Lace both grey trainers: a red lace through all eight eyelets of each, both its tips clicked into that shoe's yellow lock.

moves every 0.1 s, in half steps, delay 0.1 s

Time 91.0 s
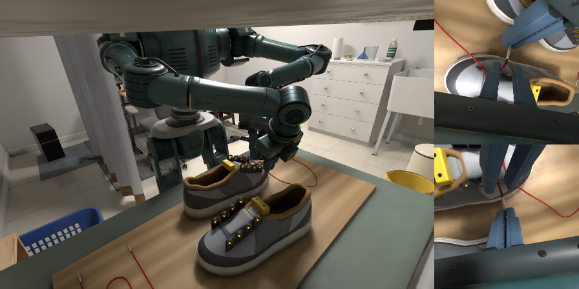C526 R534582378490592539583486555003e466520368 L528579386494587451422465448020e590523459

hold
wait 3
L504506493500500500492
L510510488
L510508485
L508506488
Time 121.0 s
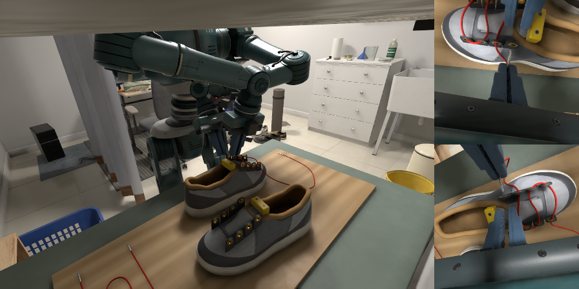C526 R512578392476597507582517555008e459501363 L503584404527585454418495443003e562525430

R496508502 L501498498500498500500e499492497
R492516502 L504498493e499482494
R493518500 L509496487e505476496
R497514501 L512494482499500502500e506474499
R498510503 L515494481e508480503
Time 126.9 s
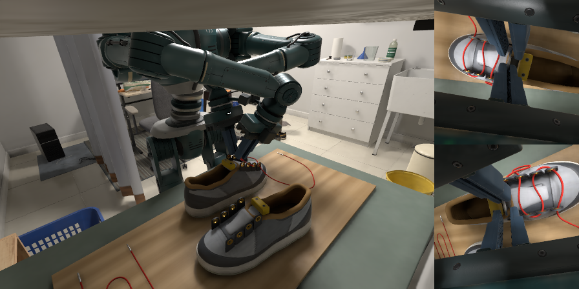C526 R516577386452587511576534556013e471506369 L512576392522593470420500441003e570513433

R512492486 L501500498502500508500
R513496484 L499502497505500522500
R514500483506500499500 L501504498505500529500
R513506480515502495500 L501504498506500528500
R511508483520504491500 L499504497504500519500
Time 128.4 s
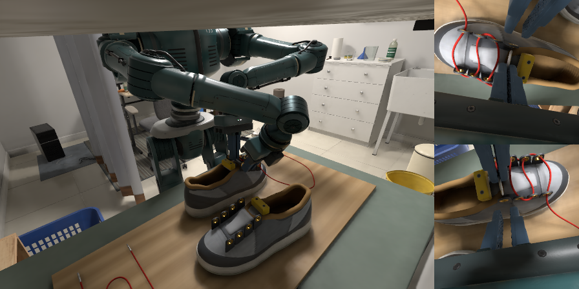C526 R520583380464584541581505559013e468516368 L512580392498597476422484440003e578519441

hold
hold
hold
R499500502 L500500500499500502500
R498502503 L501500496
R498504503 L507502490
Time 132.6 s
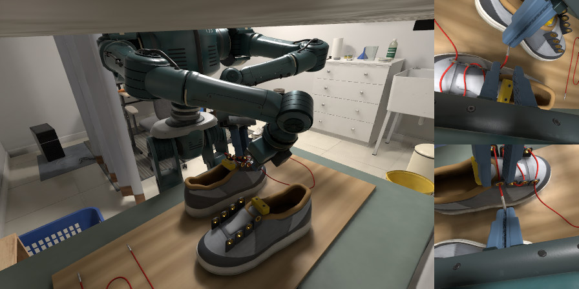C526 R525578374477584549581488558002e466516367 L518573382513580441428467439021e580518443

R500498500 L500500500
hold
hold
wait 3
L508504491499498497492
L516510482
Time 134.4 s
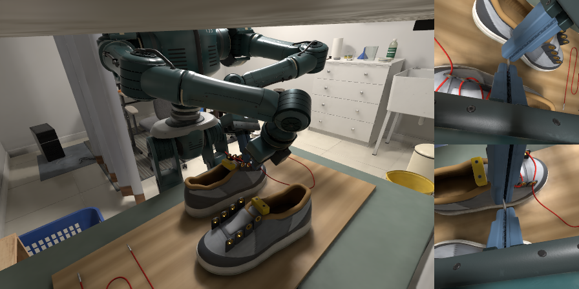C526 R525577374479584550581486557002e465516366 L521575378516578439428467439003e580519443

hold
R500500500500500500510
hold
hold
hold
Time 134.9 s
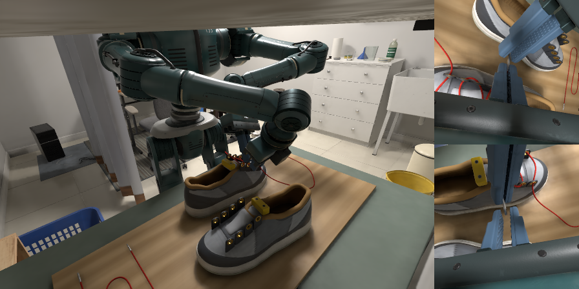C526 R525577374479584550581486557012e465516366 L521575378516578439428467439003e580519443

hold
R505502496 L498500503
R509504489 L496498507
R509502487497500498500 L499496509
R505498484492500495500 L507494507
R495494482488500492500 L515490510
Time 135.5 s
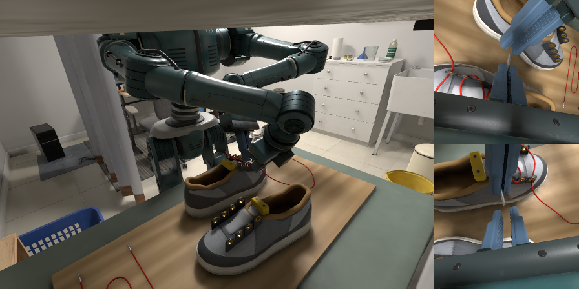C526 R526577372480585549581486557012e467515367 L521574379516578439428467439003e580519444

R479492481483500489500 L522486514
R461488475481498485500 L530484517
R447482468479496481500 L531480518
R442480464479494481500e409462464 L534480517504500512500
R444480466482492484500 L537480517510502528500
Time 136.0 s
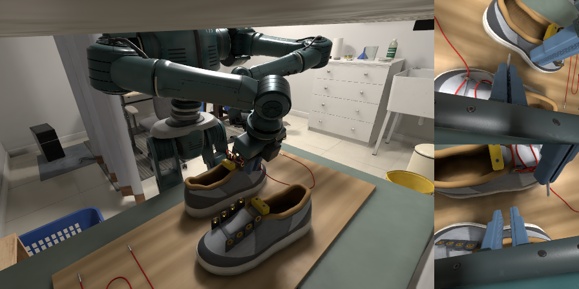C526 R519575365490593534578486561012e451509359 L528570383516578439428467439003e586516449

R445482471485484483500 L535482516515502543500
R444482476487472484500 L531482515517502551500
R442482479486456481500 L524484511515502543500
R439480484487440480500 L519486508510500525500
R434480491487424480500 L505494503507494519500
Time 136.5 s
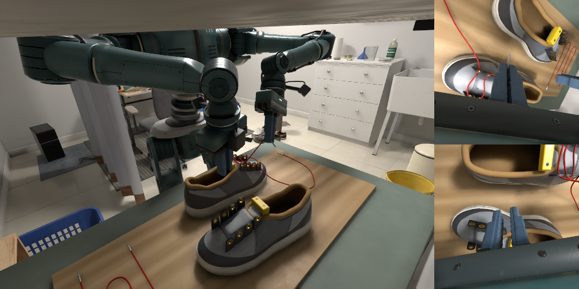C526 R503569358501598518559485579012e428503355 L536565387484585450442451435003e596512469

R434482495484412480500e416490507 L490502501506482520500
R438484500483404482500e426490511 L480506501509472527500
R442486505484400485500e434496514 L472506499511468534500
R450488510486400488500e441502514 L468508498515464539500
R461492515489404491500e456504512 L467508500519460541500
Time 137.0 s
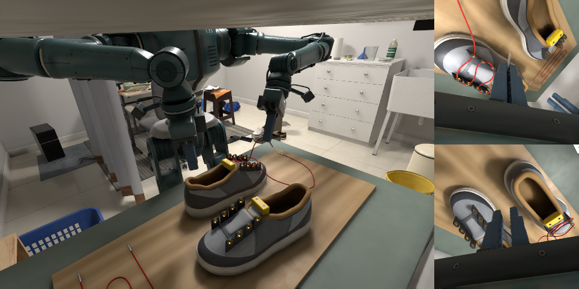C526 R485564357508599507477495597012e406501358 L533565388472584453468446422003e596515471

R472498520491410492500e467504510 L465508499519458544500
R483500522493416493500e481502507 L463510498521458545500
R489500524494418491500e484500506 L465510499524460544500
R492502526496420488500 L465508499526460544500
R497502529497420483500 L465506499526462541500
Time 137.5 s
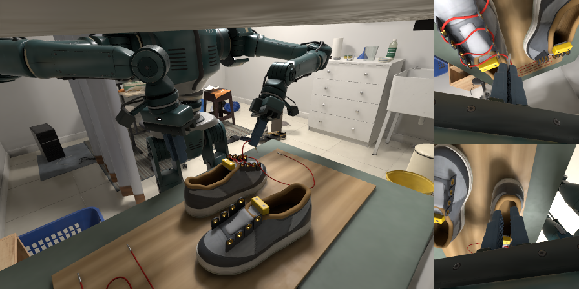C526 R478564363510599506411506546012e397502361 L524568387456578456522462410003e595522470

R500504533496420481500 L468508501525466535500
R505506537495420478500 L474506500522472531500
R511508538492422476500 L477504499520476528500
R518512543490422475500e493508503 L484504499514484519500
R524514547490422472500e501508498
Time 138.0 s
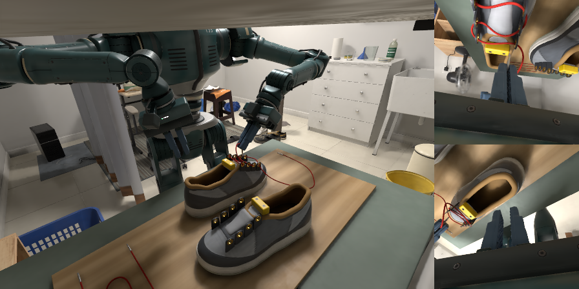C526 R479565372521597513407524471012e392505363 L515570387444572458557496418003e593529469

R520510535493444478500
R509504515497476491500 L500500500500500500500
hold
hold
L498500499
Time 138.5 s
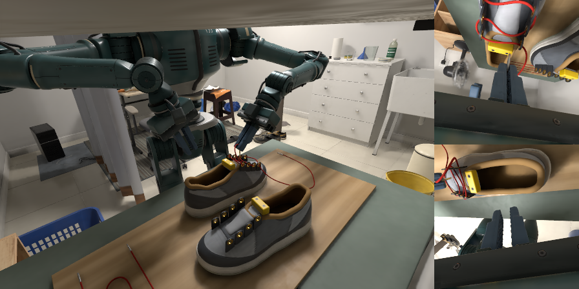C526 R483567380529594518431533435012e393507363 L515570387443571459559500419003e593529469

L485502490
L472504481
L472506481
L480506487e491500480
L488506492e494498487
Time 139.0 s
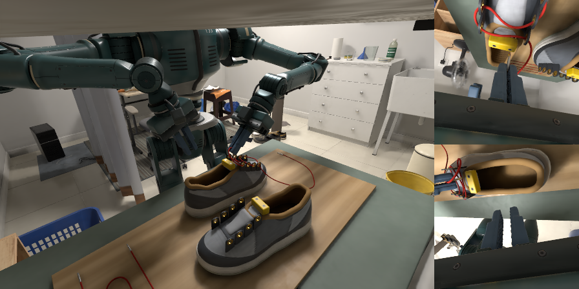C526 R483567379529594518431533436012e393507363 L509571384443571459559500419003e590531464

L494506494
L497508498
L498508499
L500508500
L500508500
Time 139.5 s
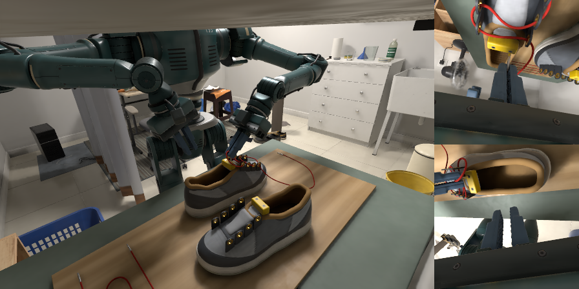C526 R483567379529594518431533436012e393507363 L508573383443571459559500419003e589531462

L500508500
L500510500
L500512500
L500514500
L500516500500500500500
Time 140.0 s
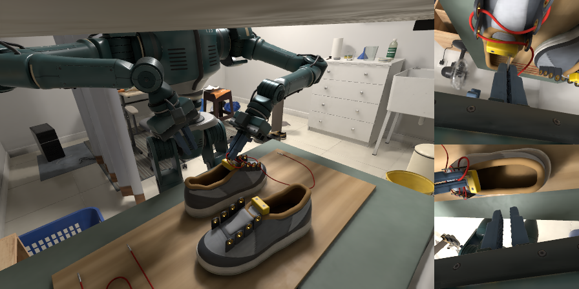C526 R483567380529594518431533436012e393507363 L508574383443571458559500419003e589532462

L500516500
L500516500
hold
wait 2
L500504500
L500502500
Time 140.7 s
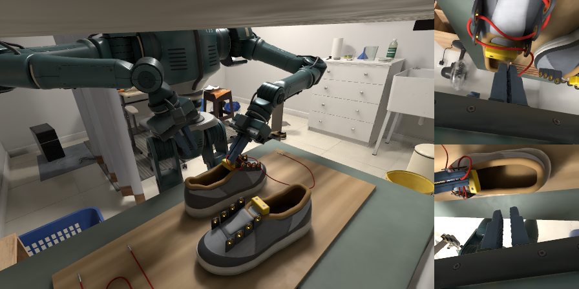C526 R483567380529594518431533436012e393507363 L508576383443570458559500419003e589533463

L500500500
L500498500
hold
hold
L500496500
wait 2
R500500500
hold
L500498500
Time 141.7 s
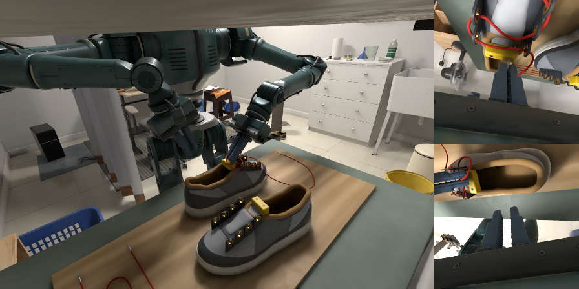C526 R483567379529594518431533436012e393507363 L508576383443571458559500419003e588533462

hold
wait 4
L500500500500500500510
hold
hold
hold
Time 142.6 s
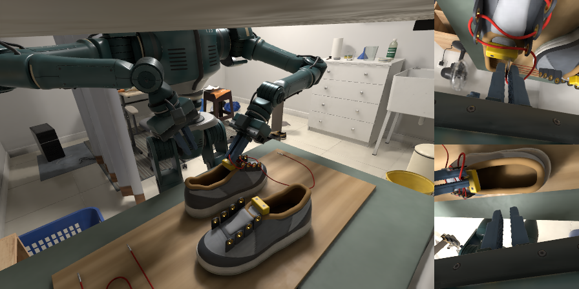C526 R483567379529594518431533436012e393507363 L508576383443571458559500419012e588533462

L502500501
L505490503
L511476509
L517476514
L526482522504498501535
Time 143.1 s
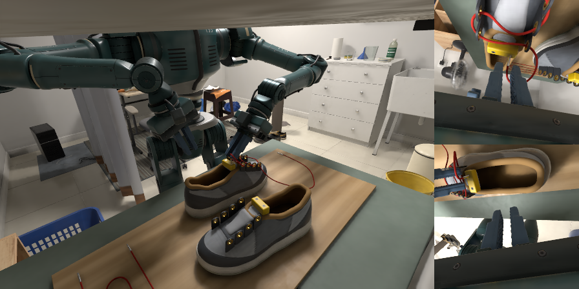C526 R483567379529594518431533436012e393507363 L509573384443571458559500419013e590531464

L551488546519484500500
L571492570536468500500
L574494577543458500500
L567498573543454500500e520462556
L565500569543452497500
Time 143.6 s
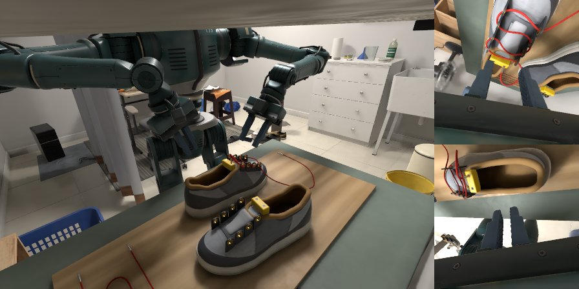C526 R483567380529594518431533436012e393507363 L524570398452580464575516435043e596525477

L566500572544450495500
L577498586548436493500
L588500596551424488500
L578510585545430486500
L562522567533442486500
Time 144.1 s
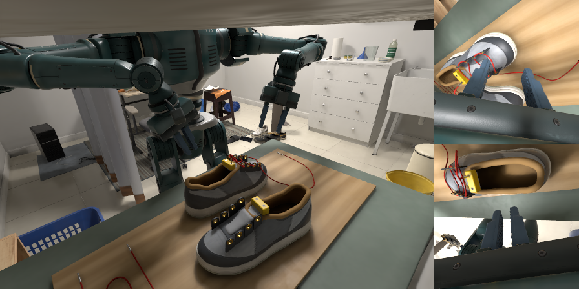C526 R483567379529594518431533436012e393507363 L545569420474594480596526496048e600516494

L552538556526448486500
L547556552523452486500
L540572545519458486500e497510515
L533584538514464485500e497516505
L523592527510470488500e496528495
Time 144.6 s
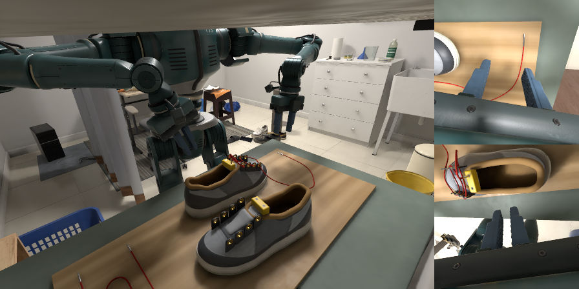C526 R483567379529594518431533436012e393507363 L560582435493600495587509548048e599516503

L514592519508478491500e495534485
L506558509503488495500e498520489
hold
L500500500
hold
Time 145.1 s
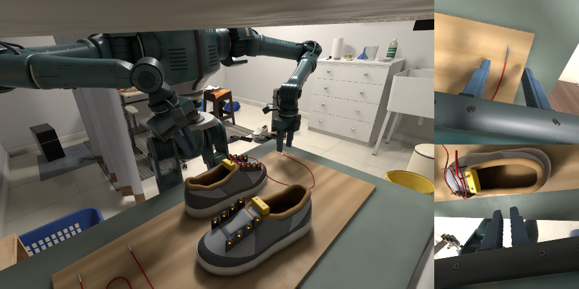C526 R483567379529594518431533436012e393507363 L563600439500600500578500563048e598521501

L501502498500500500467
L499506497
L498508499500498500500
L500510500
L500510500500498500500
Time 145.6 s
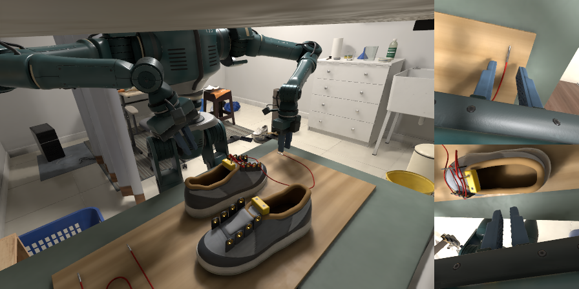C526 R483567379529594518431533436012e393507363 L563601439500600500577500563026e598522501

L500510500500496500500
L500512500
L500512500503498499500
L500512500
L498510499500498500500
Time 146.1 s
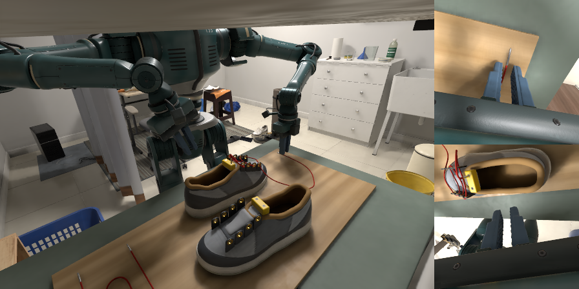C526 R483567379529594518431533436012e393507363 L564604439500600501576499565015e598524500

L498508499
L500506500
L500506500
L500506500
L500506500
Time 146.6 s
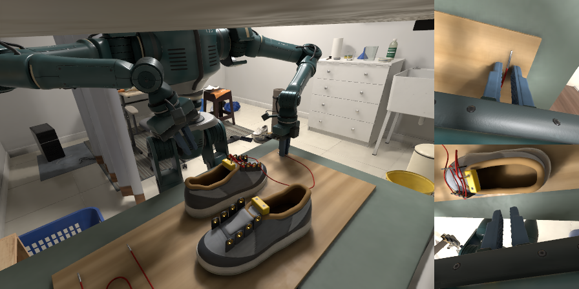C526 R483567379529594518431533436012e393507363 L563606438500600500575500566015e598525499

L502504501
L501506503
L500500500
hold
L500500500
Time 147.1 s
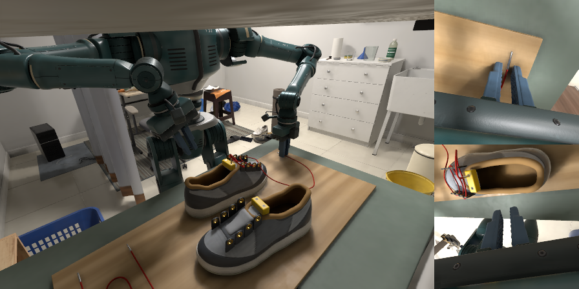C526 R483567379529594518431533436012e393507363 L563607438500600500575500566015e598525499

hold
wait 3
L500500500500500500485
hold
hold
hold
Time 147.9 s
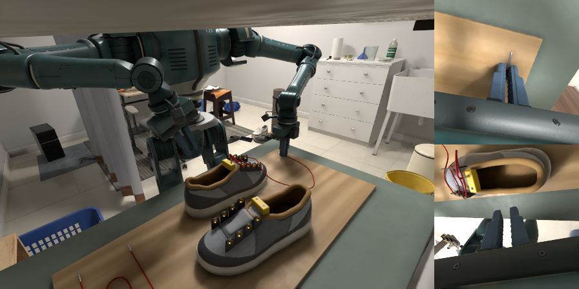C526 R483567379529594518431533436012e393507363 L563607439500600500575500566004e598525499

hold
hold
L500480500
L500462500
R506500499498500499500 L500454500
R514500497496502499500 L499454497
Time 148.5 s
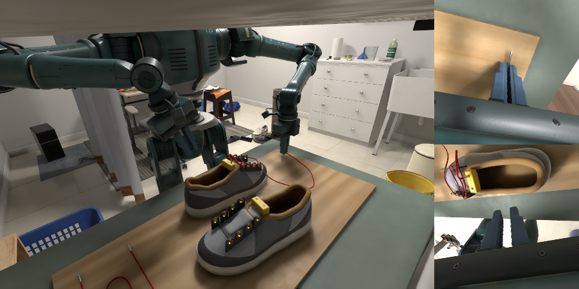C526 R483567379529594518431533436012e393507363 L563603439500600500575500566003e598523500

R521500501493502500500 L492450487502502501500
R523500508490502501500 L481446474503504502500
R527500513488504500500 L466442454506504506500
R528500516487506498500 L452438435509504508500
R531500518484506499500 L443436422510506507500e493490386
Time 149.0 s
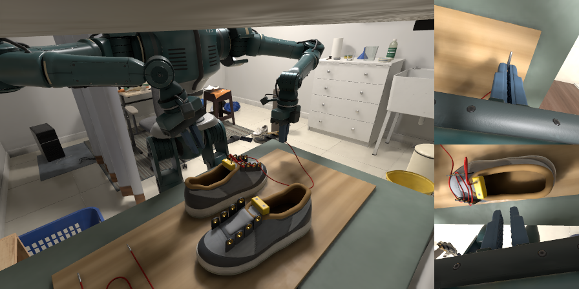C526 R490567381529595509429528435012e402506359 L557586431497600503577500564003e599520489

R533502522479506499508 L436438415509508508500e483488379
R536506533472508499500 L433446416509506508500e474486383
R540510548466512497500 L433454420509506508500
R547512559460514495500 L441466433506504506500
R550514566457514493500 L447478446502502504500
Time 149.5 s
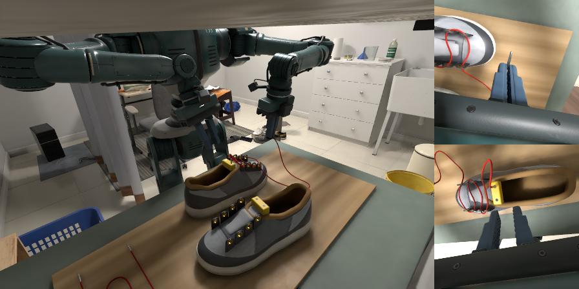C526 R499568389531594485425514435020e420505355 L541572411491599513581499559003e593517463

R550510562462512492500e667532537 L457490460
R546508554471510493500e637532546 L463498469
R539504540483506496500e590520537 L467504474
R533502526 L471506479
R531500518 L482504488
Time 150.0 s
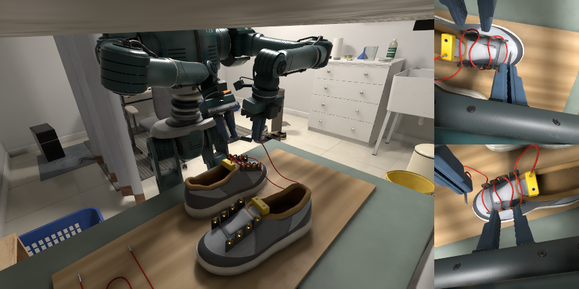C526 R513570405532583454419499441020e462512364 L528569400490598514581500558003e584517447

R528500511 L495502497
R526500505
R522500500
R511500498
R503500499
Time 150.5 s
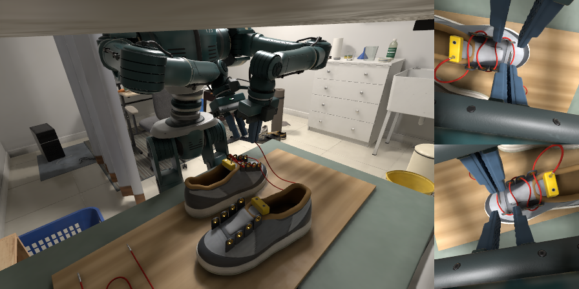C526 R520570407532583454419499441020e466512367 L526570399490599514581500559003e583517446

hold
hold
R508500495499500497492
R514498490
R513500487
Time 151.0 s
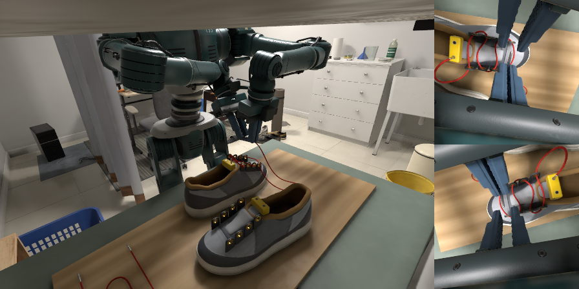C526 R521570406533583454419500441012e466512367 L526570399490599514581500559003e583517446

R509504489
hold
hold
R500500500500500500488
hold
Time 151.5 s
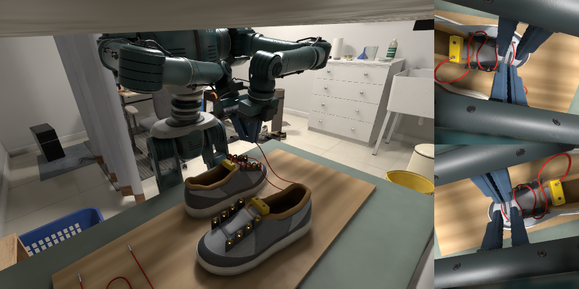C526 R523571404533582454419500441012e466512366 L526570399490599514581500559003e583517446

hold
hold
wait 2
L500500500500500500510
hold
hold
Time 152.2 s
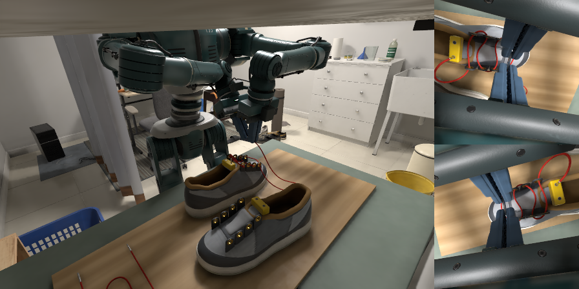C526 R523571404533582454419500441003e466512366 L526570399490599514581500559007e583517446

hold
L504500493
L512498486
L513498484502500504508
L507500490505502508500
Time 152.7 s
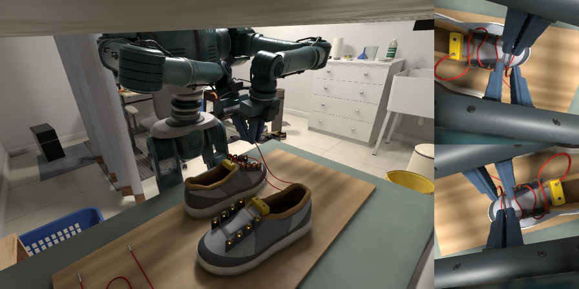C526 R523571404533582454419500441003e466512366 L528570397490598514581500559013e583517446

L502502497506502516500
L502500501511502527500
L503500502516502537500
L502502501523504546500
L500504500526504555500
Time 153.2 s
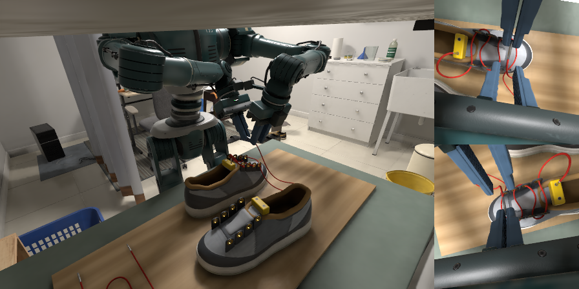C526 R523571404533582454419500441003e466512366 L529570396470593524581511557021e583521448

L500504500528504564500
L500502500523502553500
L500500500510500525500
L500500500501500506500
hold
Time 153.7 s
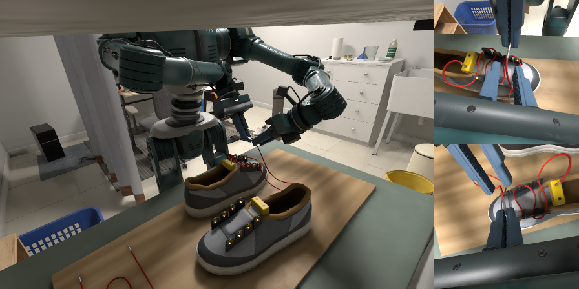C526 R523571404533583454419500441003e466512366 L529570396435563542572534560021e579531447

hold
L490504508501500498492
L480504516502500497500
L480504516
L488502511
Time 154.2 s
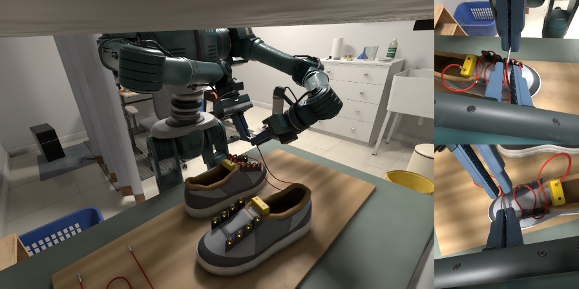C526 R523571404533583454419500441003e466512366 L527571398436564543573533560013e580532448

L494500506
hold
hold
L500500500500500500488
hold
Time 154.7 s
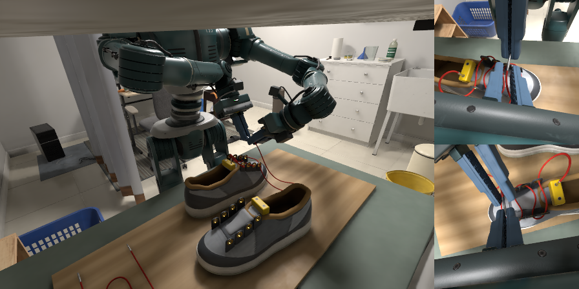C526 R523571404533582454419500441003e466512366 L525571400436564543573533560013e580532449

hold
hold
hold
L500500500
hold
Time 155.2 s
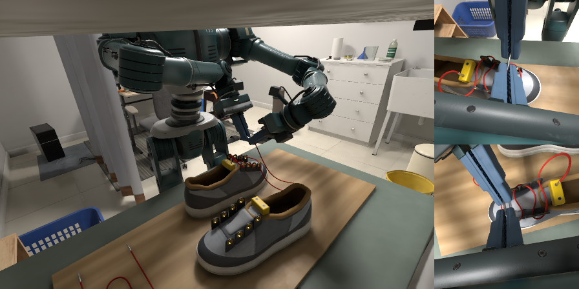C526 R523571404533583454419500441003e466512366 L525571400436564543573533560003e580532449

hold
R500500500500500500510
R500500500500500500509
hold
hold
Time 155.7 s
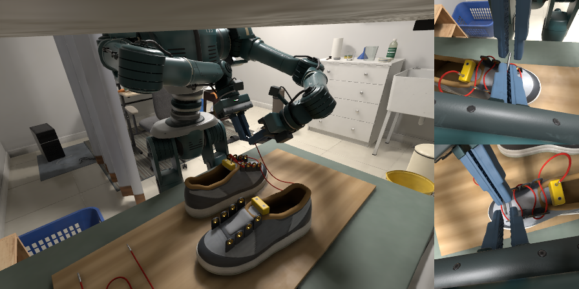C526 R523571404533583454419500441012e466512366 L525571400436564543573533560003e580532449

hold
R497498505 L502500497
R492496512 L504502493
R488500514504504501500 L507500497497500501500
R486506510512510500500 L509500504493502503500
R482504498517508504500 L516498508487502506500
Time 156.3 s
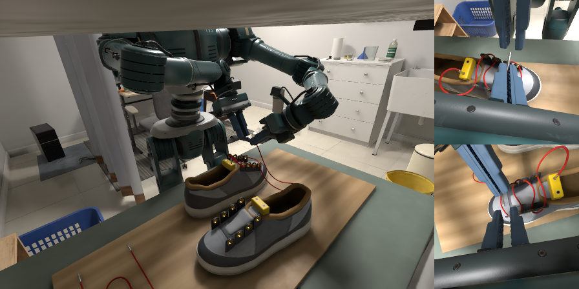C526 R521571406532584457417502444012e465513366 L527571399436564541573535559003e581532449

R481500485517504507500 L520498513481502507500
R474496471518500509500 L522498514477504509500
R466494461518498512500 L522496514472504510500
R459494454521500511500 L518496512470504509500
R455494452521500511500 L513498509468506508500
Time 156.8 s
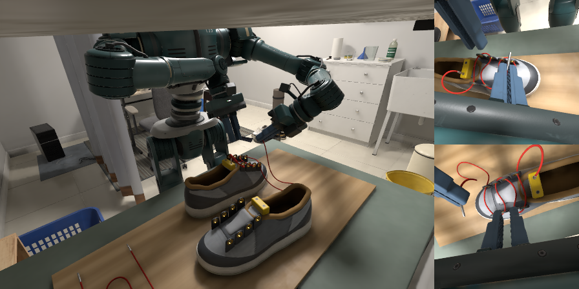C526 R513570399524592471416505446012e453512360 L532570402432567530571552548003e586533458

R454492453520498510500 L505500503466508509500
R455492459519498508500 L498500499461510508500
R458494465518498505500 L491500496455512507500
R459494471517496504500 L486498493449516505500
R460494474518494502500 L479500491444518502500
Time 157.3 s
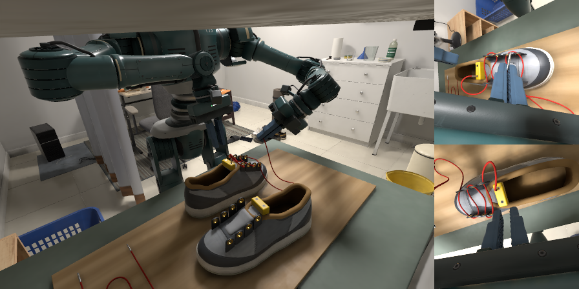C526 R501568388518598489417509445012e429511355 L532570403429569511570570517003e590535469

R460494474519490496500 L474500488438522500500
R460494477519486493500 L469500485431524496500
R459494478518486490500 L463500483427526491500
R462494478519484486500 L458498480422528487500
R461494479518482483500 L453498477418530482500
